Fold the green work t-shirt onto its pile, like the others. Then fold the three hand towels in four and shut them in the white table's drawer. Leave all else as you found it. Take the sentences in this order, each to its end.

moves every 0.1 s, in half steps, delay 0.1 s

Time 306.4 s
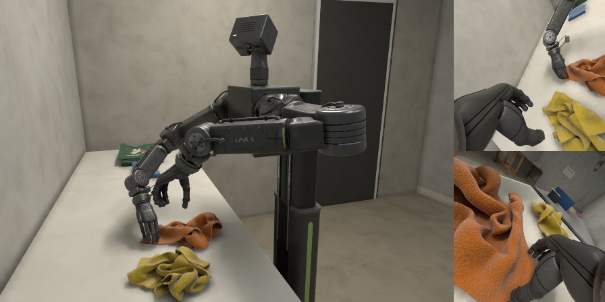C514 R431640503500600500551500414066t512500604i518578605m503578605r489578602l477577591e441567586 L466581437500600500592500460043t513489605i518433606m503432605r490432602l477430592e557529405

R500508502
R500508502
R501508504
hold
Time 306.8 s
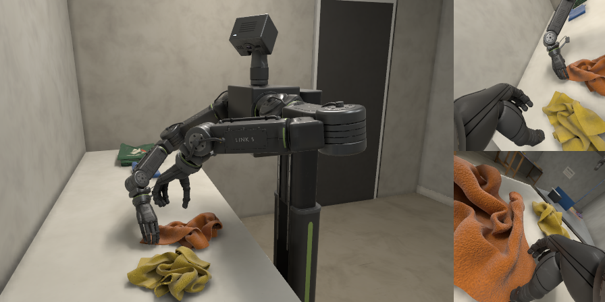C514 R431640503500600500551500414066t513500604i518579605m504578605r489578602l477577591e442568585 L466581437500600500592500460043t513489605i518433606m503432605r490432602l477430592e557529405

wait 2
Rt500503500i500497500m500498501r500498500l499500500
Rt500512501i500494501m500496501r500494500l499497501
Rt501524499i500488500m500493500
R501506504t502531497i499484500m500491500l500498500
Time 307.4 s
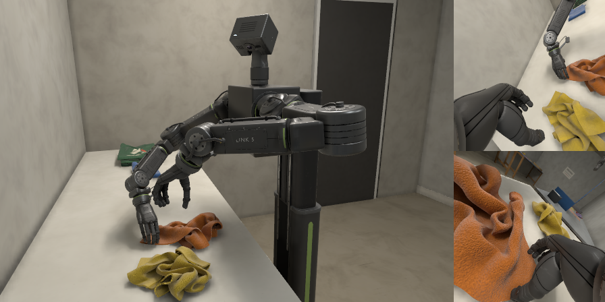C514 R431640503500600500551500414061t513504605i518577606m504577605r489575602l477574592e442568585 L466581437500600500592500460043t513489605i518433606m503432605r490432602l477430592e557529405

Rt502531494i499483499m500490499r500496500l500499499
Rt502522493i500483497m500487498r500492500l500494499
R501506504t500509497i500487498m500489499r500490500l499494499
Rt499496501i500495499m500496500r500494500l499496499
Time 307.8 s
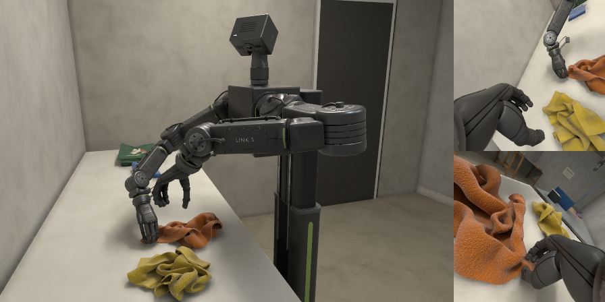C514 R431641503501600500551500414013t515536599i517560604m504563604r489568602l478567593e442568585 L466581437500600500592500460043t513489605i518433606m503432605r490432602l477430592e557529405

Rt498481505i500507502m500505502r500502500l499504499
Rt498474504i500513501m500510501r500507500l500505500
Rt499475503i500514501m500510501r500507500l500507500
Rt499479501i500514501
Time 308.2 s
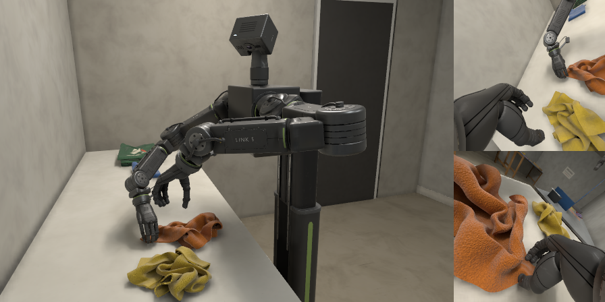C514 R431640503501600500551500414034t513519604i517563605m503568605r489568602l477570592e442568585 L466581438500600500592500460043t513489605i518433606m503432605r490432602l477430592e557529405

Rt500484500i500511500
hold
Rt501500500i501501500m500497500r500498500l500498500
Rt501510500i500496500m500498500r500495500l500495500
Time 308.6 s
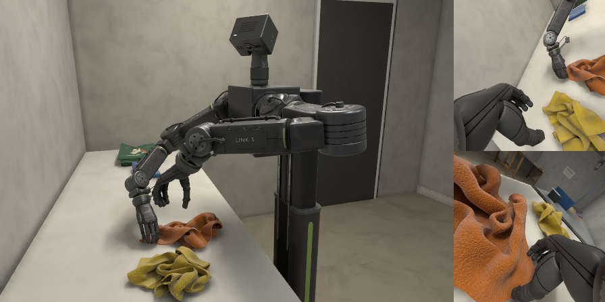C514 R431640503500600500551500414058t512502604i517573605m503572605r489571602l477573592e442568585 L466581437500600500592500460043t513489605i518433606m503432605r490432602l477430592e557529405

Rt502527497i500487499m500494499
Rt503541490i500479497m500490498
R501508504t504542485i500475495m500487497r500496500l500496500
R501506504t503527489i500481496m500487498r500492500l500492500
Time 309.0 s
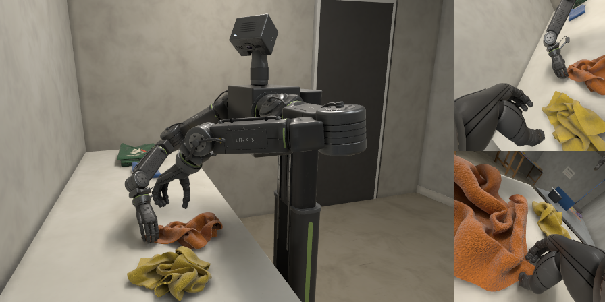C514 R431641503500600500551500414017t514532600i517559604m503564604r489566602l477568592e442568585 L466581437500600500592500460043t513489605i518433606m503432605r490432602l477430592e557529405

R501504504t500506499i500490499m500491500r500489500l500489500
Rt499498502i499493500m500496501r500491500l500491500
R501506504t499495503i500494500m500497501r500492500l500493500
R501508506t498494504i500496500l500495500
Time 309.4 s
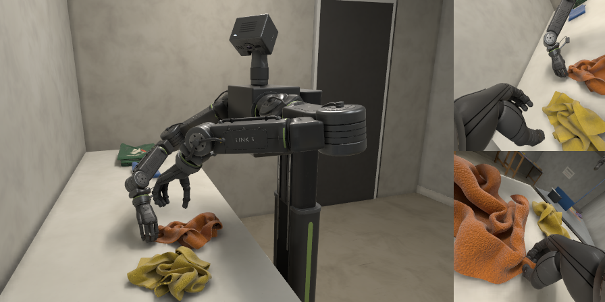C514 R431641503501600500551500414006t515537599i517555604m503556604r489555602l476557592e442568585 L466581437500600500592500460043t513489605i518433606m503432605r490432602l477430592e557529405

Rt499494503i500497500
Rt499493502i500501500m500501500r500501500l500501500
Rt499488503i500506501m500506501r500508500l500508500
R499508506t499484502i500509501m500509501r501510500l500511500
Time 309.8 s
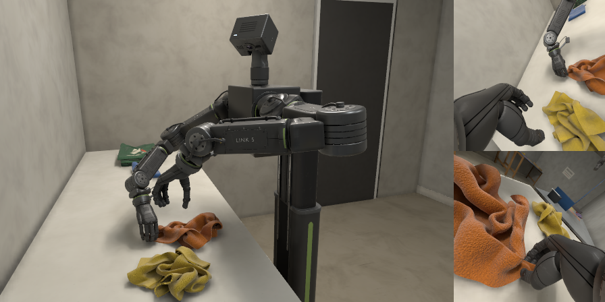C514 R431641503501600500551500414012t514530602i518554604m503555604r489553602l476554592e442568585 L466581437500600500592500460043t513489605i518433606m503432605r490432602l477430592e557529405

Rt499485502i500510501r501510500
R501506504t499485501i500511501l501506499
Rt499487501i500510501
Rt500489501i500509501
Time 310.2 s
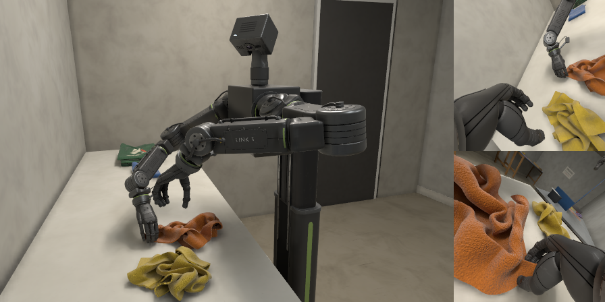C514 R431640503500600500551500414031t513518604i517561605m503563605r490564602l477565592e442568585 L466581438500600500592500460043t513489605i518433606m503432605r490432602l477430592e557529405

Rt500498501i500502501m500497500r500497500l500498500
Rt501510499i500497500m500497499r500493500l500493500
Rt502524494i500489498m500494498
Rt504536487i500482495m500492497l500496500
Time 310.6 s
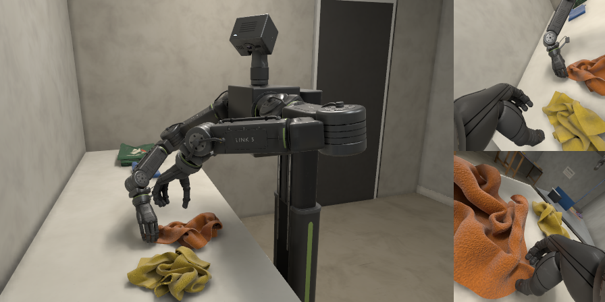C514 R431640503500600500551500414033t512517604i517562605m503562605r490560602l477561591e442568585 L466581438500600500592500460043t513489605i518433606m503432605r490432602l477430592e557529405

Rt504534484i500480494m500491497r500498500l500498500
Rt502520491m500492499r500497500l500497500
Rt501510497i500491498m500495500r500496500l500496500
Rt500504500i499494500m500497501l500496500
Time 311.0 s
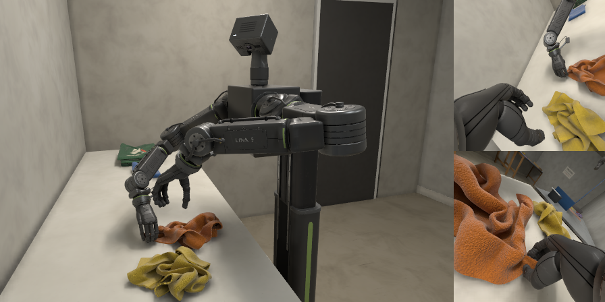C514 R431641503501600500551500414004t514538599i518554603m503555604r490556602l477558591e442569585 L466581437500600500592500460043t513489605i518433606m503432605r490432602l477430592e557529405

R503506504t499500501i500495500r500496500l500496500
R503508504t499498502i500496500m500498500r500496500l500497500
Rt499498502i500497500l500497500
Rt499497501i500499500r500499500l500500501
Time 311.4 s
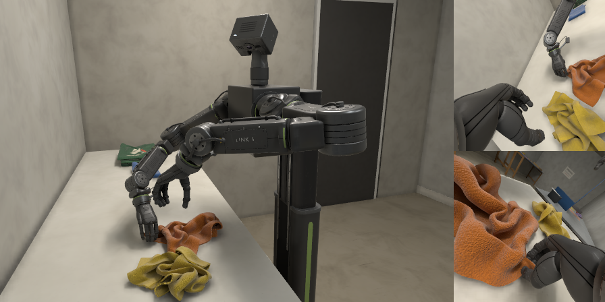C514 R431641503501600500551500414007t514534602i518552604m503554605r490552603l477553591e442568585 L466581437500600500592500460043t513489605i518433606m503432605r490432602l477430592e557529405

Rt499492503i500504501m500499501r500502500l500503500
R499506506t498491502i500501501r500503499
Rt499494502r500500499l500499500
R501508506t500502499i500499500m500498499r500496500l500496500
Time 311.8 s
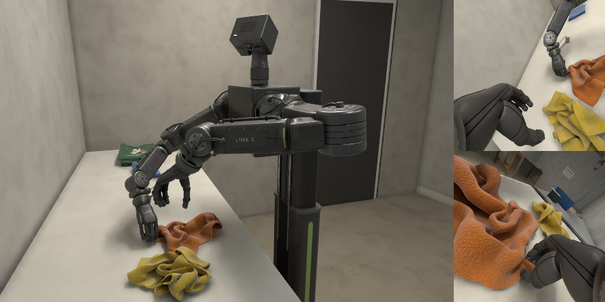C514 R431641503501600500551500414010t513530603i517552605m503553605r490553602l477555592e442568585 L466581437500600500592500460043t513489605i518433606m503432605r490432602l477430592e557529405

Rt502519493i500492497m500494497
R501508506t504531484i500485494m501491496
Rt504531481i499484493m501491496
Rt505530481i499483493m501491496l500499500
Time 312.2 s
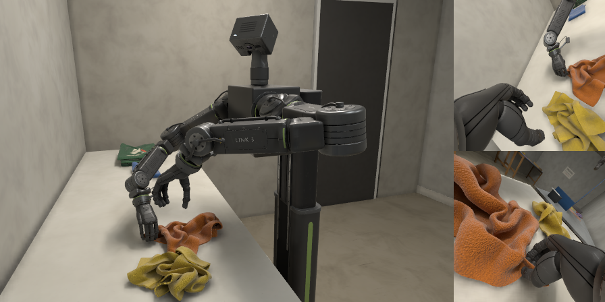C514 R431641503501600500551500414003t513535602i518551604m504551604r490550603l477551592e442569585 L466581437500600500592500460043t513489605i518433606m503432605r490432602l477430592e557529405

R501506504t505530480r500498499
Rt505530480m500490496l500499500
Ri500482492r500497500l500499500
Rt505531480i500481492l500499500
Rl500499500
R501508504m500490496l500499500
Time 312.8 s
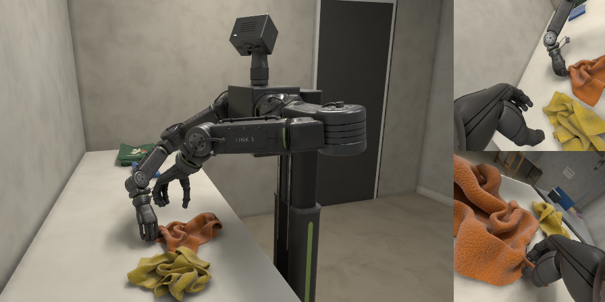C514 R431641503501600500551500414002t513536602i517551604m504550604r490549603l477549592e442569585 L466581437500600500592500460043t513489605i518433606m503432605r490432602l477430592e557529405

Rm500490496r500498499
hold
R499506504
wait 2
R503496504500500502500i503480492
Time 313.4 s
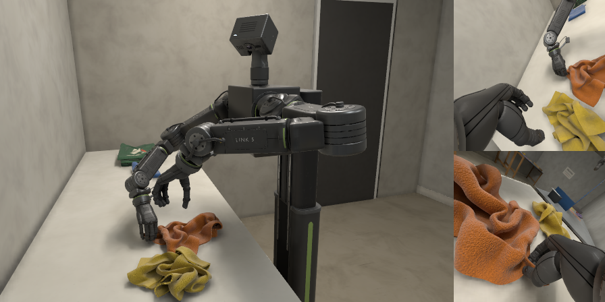C514 R431641503501600500551500414001t512536602i514551604m503550604r489548603l477548592e442569585 L466581437500600500592500460043t513489605i518433606m503432605r490432602l477430592e557529405

R505484505499500504500
R507466507497498507500m501490496l500499500
R510448508496498509500t504531479i499479491m501489495r500498500
R510428510492496512500
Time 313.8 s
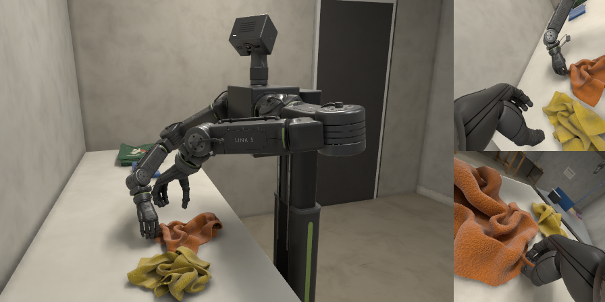C514 R432638503498600499551500414002t516536602i519551605m503550605r489548603l477548592e441567587 L465581437500600500592500460043t513489605i518433606m503432605r490432602l477430592e557529405

R508416511490496514500r500497499
R507408515487492517500e487452547
R503406518485490519500e489450551
R503406524484486521500e494452554
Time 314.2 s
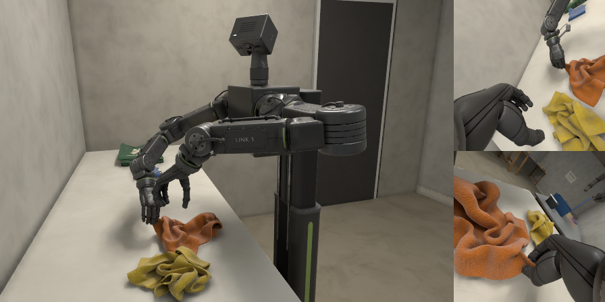C514 R433624505489599493554500416001t514537602i514552605m503549604r489546602l477548592e439561594 L466581437500600500592500460043t513489605i518433606m503432605r490432602l477430592e557529405

R501406526482486522500e499456557
R500406531482484522500
R500406533482484522500
R499404535482484524500
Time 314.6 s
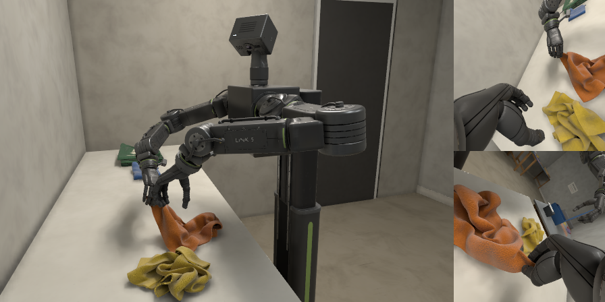C514 R432608509478596482561499421001t514537602i514552605m503549604r489546602l477547592e439553604 L466581437500600500592500460043t513489605i518433606m503432605r490432602l477430592e557529405

R499406535482484524500
R496406533480484524500
R498408533480484522500
R496408531479484520500t504530480
